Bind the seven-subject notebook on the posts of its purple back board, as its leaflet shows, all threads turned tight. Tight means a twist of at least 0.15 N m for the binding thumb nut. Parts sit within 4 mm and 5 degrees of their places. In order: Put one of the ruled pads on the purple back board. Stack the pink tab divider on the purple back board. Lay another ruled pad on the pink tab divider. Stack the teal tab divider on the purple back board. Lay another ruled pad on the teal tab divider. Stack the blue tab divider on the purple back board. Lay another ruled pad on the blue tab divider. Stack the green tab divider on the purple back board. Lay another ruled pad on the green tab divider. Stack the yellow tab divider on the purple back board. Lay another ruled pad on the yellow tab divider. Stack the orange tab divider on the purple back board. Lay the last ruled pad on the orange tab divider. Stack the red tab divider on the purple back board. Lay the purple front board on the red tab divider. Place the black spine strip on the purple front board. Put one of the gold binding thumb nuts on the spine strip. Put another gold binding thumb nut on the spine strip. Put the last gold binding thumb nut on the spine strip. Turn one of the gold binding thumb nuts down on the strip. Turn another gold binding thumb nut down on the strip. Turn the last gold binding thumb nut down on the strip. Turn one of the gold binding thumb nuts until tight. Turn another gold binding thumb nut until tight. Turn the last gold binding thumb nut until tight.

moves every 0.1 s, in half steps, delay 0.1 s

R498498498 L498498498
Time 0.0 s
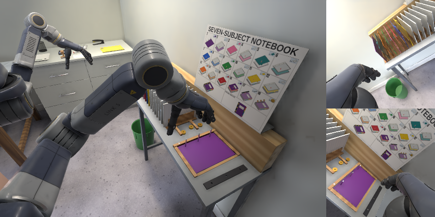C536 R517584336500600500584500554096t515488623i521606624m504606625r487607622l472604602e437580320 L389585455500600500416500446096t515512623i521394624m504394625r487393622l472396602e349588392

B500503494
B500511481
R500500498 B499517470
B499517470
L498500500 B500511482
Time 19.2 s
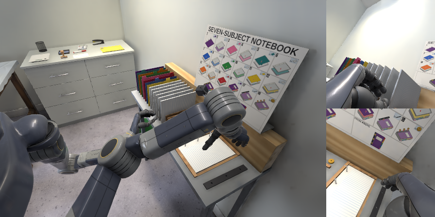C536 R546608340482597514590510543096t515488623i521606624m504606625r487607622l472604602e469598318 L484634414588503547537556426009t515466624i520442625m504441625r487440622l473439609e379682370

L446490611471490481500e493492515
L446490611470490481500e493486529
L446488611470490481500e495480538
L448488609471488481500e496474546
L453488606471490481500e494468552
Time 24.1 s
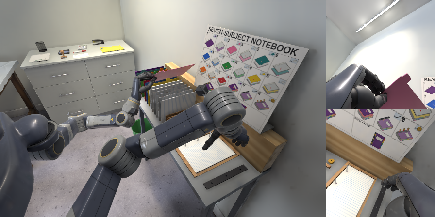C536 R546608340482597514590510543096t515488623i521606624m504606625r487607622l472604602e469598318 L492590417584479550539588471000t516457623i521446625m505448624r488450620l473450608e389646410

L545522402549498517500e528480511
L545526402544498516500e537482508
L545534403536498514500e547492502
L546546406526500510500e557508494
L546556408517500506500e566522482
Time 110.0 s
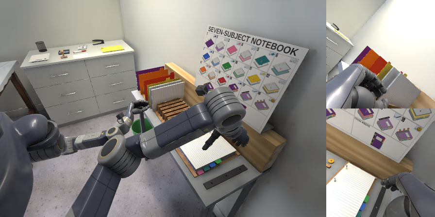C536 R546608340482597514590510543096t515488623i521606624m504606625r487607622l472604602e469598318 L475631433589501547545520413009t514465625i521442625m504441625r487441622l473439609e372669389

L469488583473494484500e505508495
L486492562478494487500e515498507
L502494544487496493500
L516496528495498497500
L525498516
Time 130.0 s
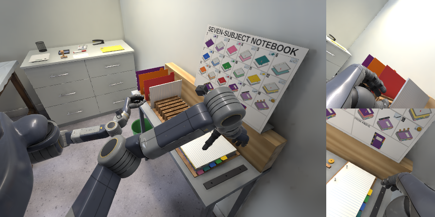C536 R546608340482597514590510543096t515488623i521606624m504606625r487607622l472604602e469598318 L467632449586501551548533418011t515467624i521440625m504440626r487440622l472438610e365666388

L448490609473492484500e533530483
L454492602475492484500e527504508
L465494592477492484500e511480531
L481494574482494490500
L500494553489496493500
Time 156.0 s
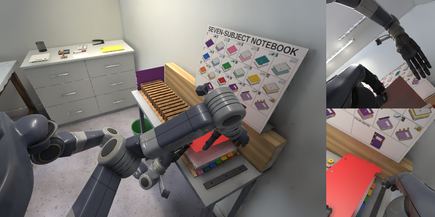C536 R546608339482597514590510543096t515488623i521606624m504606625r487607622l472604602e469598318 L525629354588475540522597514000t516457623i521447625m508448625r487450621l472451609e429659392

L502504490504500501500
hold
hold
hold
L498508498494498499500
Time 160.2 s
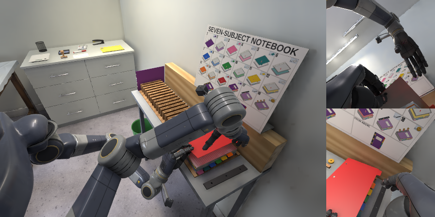C536 R546608339482597514590510543096t515488623i521606624m504606625r487607622l472604602e469598318 L526633353586476545524597505000t515458623i522447625m505449625r488450622l474452608e432662386

L498510500
L498514500498500502500
L498514500494500501500
L500510500490500500500
L500506500490500500500
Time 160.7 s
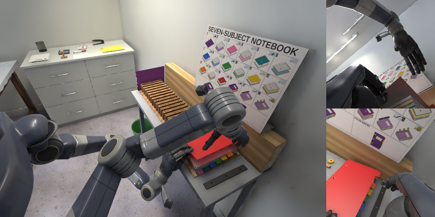C536 R546608340482597514590510543096t515488623i521606624m504606625r487607622l472604602e469598318 L525636353586478546524597502000t515458623i522447625m505449625r488450622l474452608e432664384

L498502500494500499500
hold
hold
L498498498497502505500t501468483i498520490m500511494l499499500
L498498498491502512500t499476488i498516492m500509495r500503498
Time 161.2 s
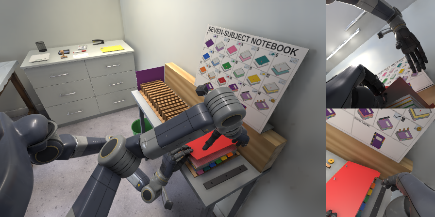C536 R546608339482597514590510543096t515488623i521606624m504606625r487607622l472604602e469598318 L526637353586480547524597498000t515458623i522447625m505449625r488450622l474452608e432665383

L498498500487504520500t498481492i499514494m501507496r500502499l499499501
L498498500484506525500t498485494i500512495m501506497l500499501
L498498500482506527500t498487495i501511496m501505497r500501500
L498498498482506527500t498487495i499508496
L498498498485504521500t498488496i499507497m501504498
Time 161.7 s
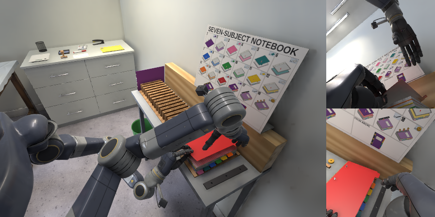C536 R546608339482597514590510543096t515488623i521606624m504606625r487607622l472604602e469598318 L526638353590503544505599484000t514460624i521448625m504449625r488449622l473451609e428667384

L498498498491504514500t499488496i499505498m500504498
L498498498496502507500t499489496
hold
hold
L483498492t499492497i500503498m500503498e497500503
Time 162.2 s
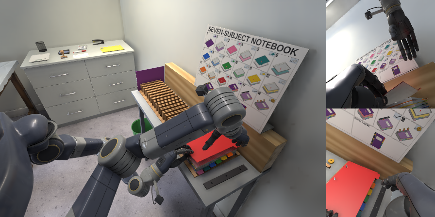C536 R546608340482597514590510543096t515488623i521606624m504606625r487607622l472604602e469598318 L526638353590517541492597476000t514461624i521448625m504448625r488449622l473451609e426668384

L465496490498500500500t500497499i500501499m500501499r500501500e487506505
L450492505497500497500t500501500i500499500m500499500r500499500l500499500e467510509
L438490527493498494500t500502500i500498500m500498500r500498500l500497500e449512517
L438490558486496491500t501506500i500493501m500492500r500492500l499489501e433510526
L440492583480496487500m500493500r500492499l499488501e419506531
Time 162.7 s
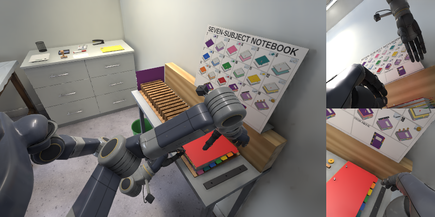C536 R546608339482597514590510543096t515488623i521606624m504606625r487607622l472604602e469598318 L516637354590516541495596473000t514461624i521448624m504447625r488448622l473450609e419670386

L442492600477494484500i500495501r500493499l500492500e412498533
L445494608475494482500r500497500l500496499e413490529
L446494611475494482500e414486526
L448494613475492484500i500499500e416484520
L448492613473492482500e419482512
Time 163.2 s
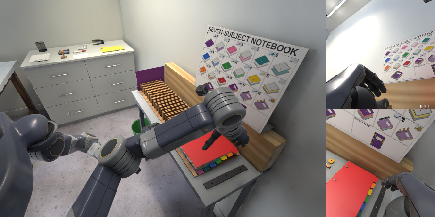C536 R546608340482597514590510543096t515488623i521606624m504606625r487607622l472604602e469598318 L500635382590511542511588453010t515466624i521441625m504440625r487439622l472438609e395668394

L446494613473494482500e421480507
L446492613475494482500e426482502
L446492613473492482500e433484495
L446494611473492484500e443484491
L446494611475492484500e449484490
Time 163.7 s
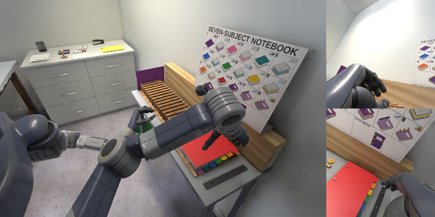C536 R546608340482597514590510543096t515488623i521606624m504606625r487607622l472604602e469598318 L484633414589506545528570434011t515466624i521440625m504440625r488440622l472438609e373663395

L446492611475492482500e457486492
L446492611473494482500e463486492
L448492611473494484500e476506480
L448492611475492484500e496536462
L446494611475492482500e517546463
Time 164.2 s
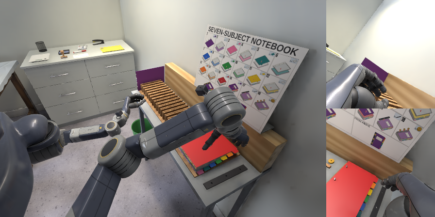C536 R546608340482597514590510543096t515488623i521606624m504606625r487607622l472604602e469598318 L469632446587503549543545422011t515466624i521440625m504440625r488440622l472438609e361660392

L446494611473492482500e526538477
L446494611473492484500e532522495
L448494609475494484500e526500514
L454494602477494484500e518482531
L465494592479494485500e509466541
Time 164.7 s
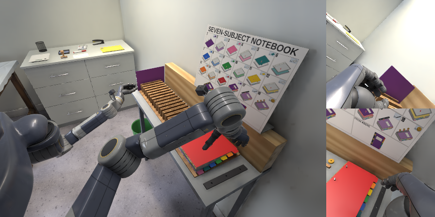C536 R546608340482597514590510543096t515488623i521606624m504606625r487607622l472604602e469598318 L453630478584500554553517417011t515466624i521440625m504440625r488440622l472438609e366667388

L483494574484496490500
L498494553489496493500
L517498533
L528500521498498500500
L530498513
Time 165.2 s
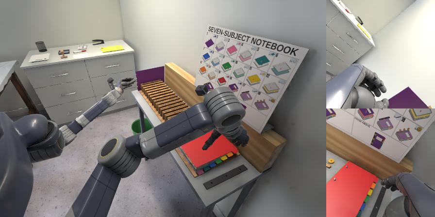C536 R546608340482597514590510543096t515488623i521606624m504606625r487607622l472604602e469598318 L449629497582499557557500418011t515466624i521440625m504440625r488440622l472438609e370659397

L525496508e519488517
L518498504e513490513
L510498502e511496507
L506498499e507498504
Le504500501
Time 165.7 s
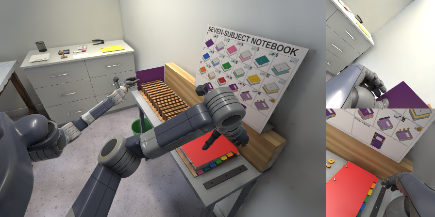C536 R546608340482597514590510543096t515488623i521606624m504606625r487607622l472604602e469598318 L455629500582500557557500418011t515466624i521440625m504440625r488440622l472438609e375658400

L498498498
hold
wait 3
L499496496
hold
hold
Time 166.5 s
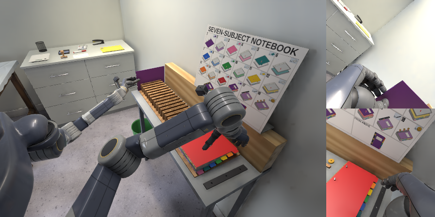C536 R546608340482597514590510543096t515488623i521606624m504606625r487607622l472604602e469598318 L455629500582500557557500418011t515466624i521440625m504440625r488440622l472438609e375657400

hold
Lt500496500i500504500m500505500r500506500l500505500
hold
Lt500496500i500505500m500505500r500506500l500505500
Lt500496500i500505500m500505500r500505499l500505500
Lt500496500i500505500m500505500l500505500
Lt500500499i500502500m500501500r500502500l500505500
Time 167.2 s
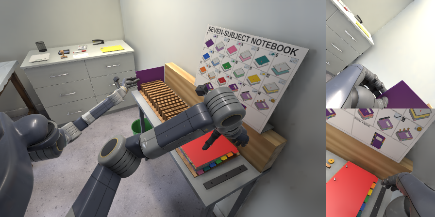C536 R546608340482597514590510543096t515488623i521606624m504606625r487607622l472604602e469598318 L455629500582500557557500418001t515462624i521445625m504446625r487446622l472444609e375658400

Lt502485494i499507497m501503498r501502499l501504500
Lt504469484i499514492m501507495r501505498
Lt506461477i499520489m501510494r501506497
Lm500511494
L499488496t505464479
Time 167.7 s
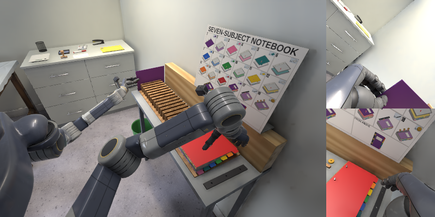C536 R546608340482597514590510543096t515488623i521606624m504606625r487607622l472604602e469598318 L455629500582500557557500418000t515459623i521448625m505448625r488447622l473449609e375658400

L498474498r501507497
L497448495
L492422492502500500500m503511494l500501500e486454526
L493404484510502502500l500502499e484450525
L499404475517502506500e492460519
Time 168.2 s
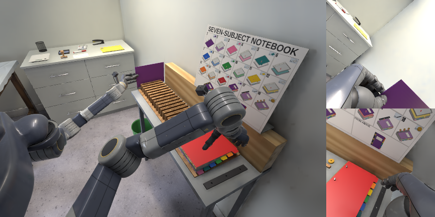C536 R546608340482597513590510543096t515488623i521606624m504606625r487607622l472604602e469598318 L454619500582500557557502418000t514458623i519448625m502448625r487448622l472449609e373651404

L508420463526500510500i500522488r501504498e500484508
L518446447536498512500i500524488r500501500e510518494
L530474431542498514500e523548481
L542496415544496514500e532566468
L549510400541496511500e536572461
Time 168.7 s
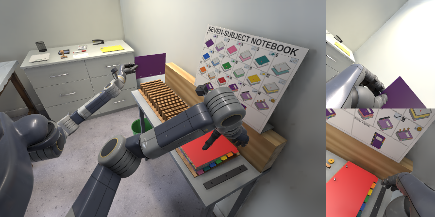C536 R546608340482597514590510543096t515488623i521606624m504606625r487607622l472604602e469598318 L459601488582494557556530423000t516457623i520446625m504449624r488451621l472451608e373651404

L551516393535498510500e534568459
L552518387533498510500e532558460
L553520383529498509500e529546462
L555522383527498508500t503466480r501503499e526538465
L555522383527498508500e527530471
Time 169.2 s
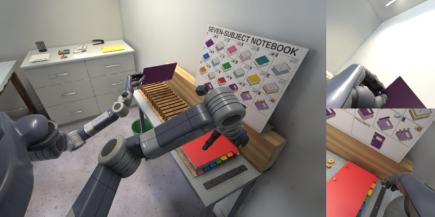C536 R546608340482597514590510543096t515488623i521606624m504606625r487607622l472604602e469598318 L475606456582484556552561441000t516457623i520446625m504449624r488451621l472451608e383669392

L556522381527498508500e526524477
L556520381529498509500e528518484
L555522383529498509500e529512488
L555522383527500508500e534508493
L555522383527500508500e540504497
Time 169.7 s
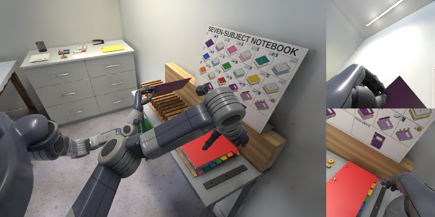C536 R546608340482597514590510543096t515488623i521606624m504606625r487607622l472604602e469598318 L491612424582477553547579461000t516457623i520446625m504449624r488451621l472451608e391674387

L555524383527498508500
L555522383527498508500
L555520383527498508500
L555520383526498510500
L553522385526498510500
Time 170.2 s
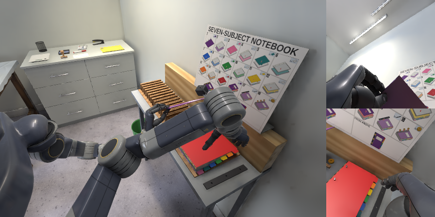C536 R546608340482597514590510543096t515488623i521606624m504606625r487607622l472604602e469598318 L505618395583472549541589480000t516457623i520446626m504449624r488451621l472451608e402675386

L553522385529498509500t502467481i498525487r500502499
L553522385529498509500
L549524394527498508500
L541526409523498507500
L531522429519500506500
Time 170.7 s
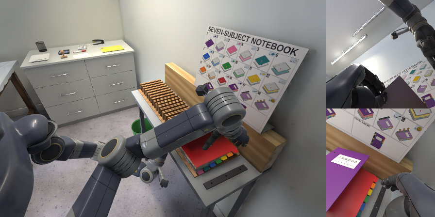C536 R546608340482597514590510543096t515488623i521606624m504606625r487607622l472604602e469598318 L521624364584468544533594505000t516457623i522446626m504449625r488450621l472451608e419673382

L519518453513500505500
L510512476507500504500
L504504491
hold
hold
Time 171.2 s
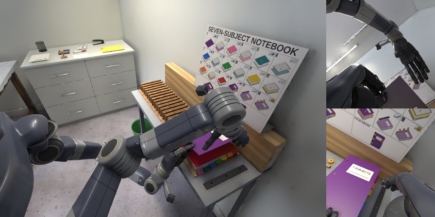C536 R546608340482597514590510543096t515488623i521606624m504606625r487607622l472604602e469598318 L527629353585468541529595515000t516457623i522446626m504449625r488450621l472451608e425672380

L498498500502500500500
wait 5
L498498500
hold
hold
L496506499498500498500t501468481i497525486r500504498
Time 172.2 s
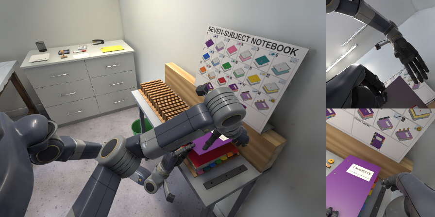C536 R546608340482597514590510543096t515488623i521606624m504606625r487607622l472604602e469598318 L526629353585468541528595516000t516457623i522446626m504449625r488450621l472451608e425672380

L496514499497500497500
L495522497497500497500
L494526499495498497500
L496524499495500497500
L498516500492500498500
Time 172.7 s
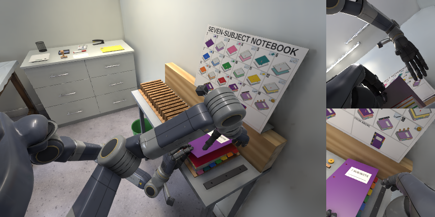C536 R546608339482597514590510543096t515488623i521606624m504606625r487607622l472604602e469598318 L525635353584467542531594512000t516457623i521446625m504449625r487451621l472451608e425673377

L498510500490500498500
L498506500490500500500
L498502500494498501500
hold
Lt500468482
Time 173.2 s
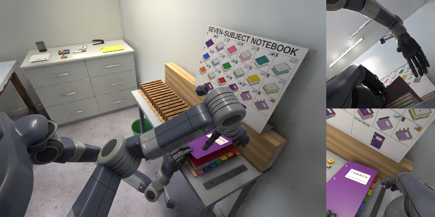C536 R546608339482597514590510543096t515488623i521606624m504606625r487607622l472604602e469598318 L525637353584470545531595506000t516457623i521446625m504449625r487451621l472451608e426674375

hold
Lt499471484i498522488m500509495
L498498500495502505500t498478490i498518491m500507496r501503499
L498498500491504510500t496484493i499515493m501505497r501502499
L498498500488504518500t496487495i498513494m501504498l500499501
L498498500484504523500t496488495i497511495m501503498
L498496500482504525500t496490496i498510496r500502499
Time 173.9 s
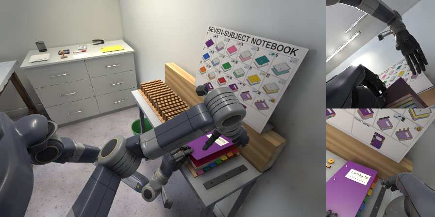C536 R546608339482597514590510543096t515488623i521606624m504606625r487607622l472604602e469598318 L526637353588482544521598497000t515459624i522447625m504448625r487449622l472450609e421677374

L500496502482506525500t497491496m500503498
L500498500482506525500t497491497i498508497m500503499
L498498500482506525500m500502499
L500498500485504519500t498491497i499506498r501503499
L500500502489502514500i500505498
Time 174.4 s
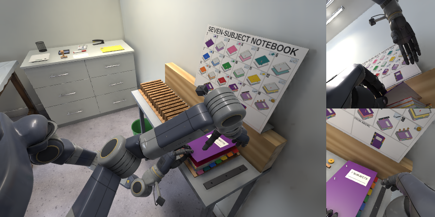C536 R546608339482597514590510543096t515488623i521606624m504606625r487607622l472604602e469598318 L526637353591509541499598481000t514461624i521449624m504448625r487449622l472450609e417680372

L498500500494502507500
Li500504498
Lm500501500
hold
L496498499500500500500t499493498i499503499r500502499
L483498492t500498499i500501499m500501499r500501500
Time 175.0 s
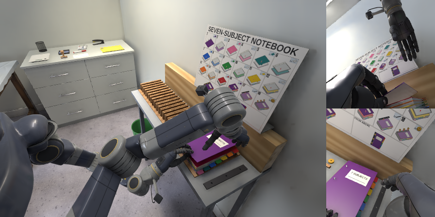C536 R546608339482597514590510543096t515488623i521606624m504606625r487607622l472604602e469598318 L526638353591517539492597476000t514461624i521448624m504447625r487449622l472450609e417680371

L468496489t500501500i500499500m500500499r500499500l500499500
L449488497501504506500t500502500i500498500m500498500r500498500l500497500
L438480511500508516500t500503500i500496500m500496500r500496500l500496500e429520486
L437476525501512525500t500508500i500491501m500490501r500486500l499488500e424518483
L441472532504516530500t500515500i500483501m500486500r501484499l500480500e436510492
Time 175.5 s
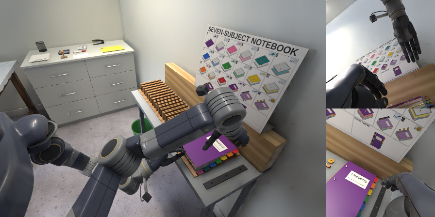C536 R546608339482597514590510543096t515488623i521606624m504606625r487607622l472604602e469598318 L514636353590525535483596477005t514465624i521445624m504445625r487445622l472447609e402685366

L447468533503518531500i500485501m500485500r501488499l500484500e465492529
L454470531503518531500t501508500i500490500m500490500r500491500l500490500e493464587
L460476530503518533500i500496500r500495500l500494500e505440620
L462480530502518535500e505422622
L463480526502520535500i500499500e498408616
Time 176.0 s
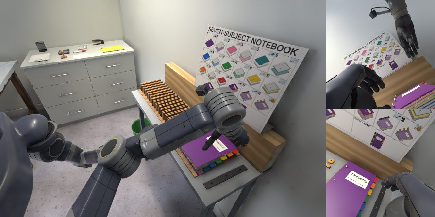C536 R546608340482597514590510543096t515488623i521606624m504606625r487607622l472604602e469598318 L502629361585548523455588483034t515478624i521429625m504428625r488428622l472427610e397678382

L464480525502520535500e486396606
L466482525502520537500
L468486525503520540500
L468488525503520540500e470402553
L468488525502522544500e484426533
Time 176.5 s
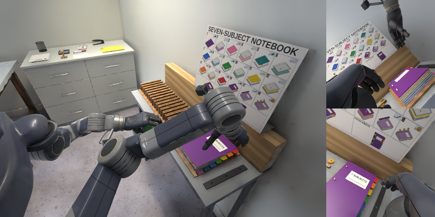C536 R546608340482597514590510543096t515488623i521606624m504606625r487607622l472604602e469598318 L491626369566574510425566496035t515478624i521428625m504428625r488427622l472425610e391649409

L467488527501526549500e498426526
L465488529502530554500
L463488528502530554500
L466490525503526548500
L470492522503522542500
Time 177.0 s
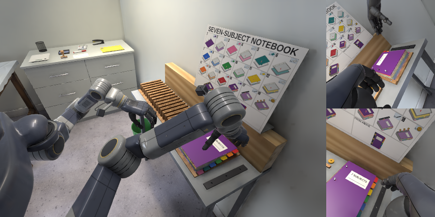C536 R546608340482597514590510543096t515488623i521606624m504606625r487607622l472604602e469598318 L480623378526597501405526519035t515478624i521428625m504428625r488427622l472425610e390627416

L478494515501518531500
L486496509501512521500
L493498505501506513500
L498498500
hold
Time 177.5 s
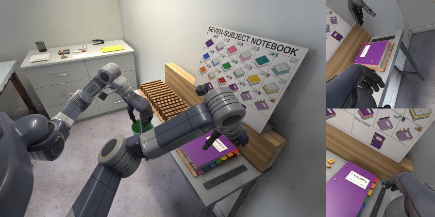C536 R546608340482597514590510543096t515488623i521606624m504606625r487607622l472604602e469598318 L474622382500600500406500533035t515478624i521428625m504428625r488427622l472425610e394618417

hold
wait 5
Ri499500500m500490500r500497501
Ri497500500m500466493r500476499l501488505
Ri495500500m501445471r501442481l504457504
Ri495500500m502451457r502440455l507437480
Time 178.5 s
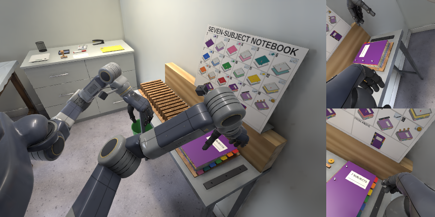C536 R546608340482597514590510543085t515488623i518605624m505570616r487577620l473587608e469598318 L474622382500600500406500533035t515478624i521428625m504428625r488427622l472425610e394618417

Rm502473462r503462450l506450456
Rm501492480l503478458
Rm501498493r501499489l500498477
Rm500500495r500500498l500501492
Rm500500496r500501496l500501496
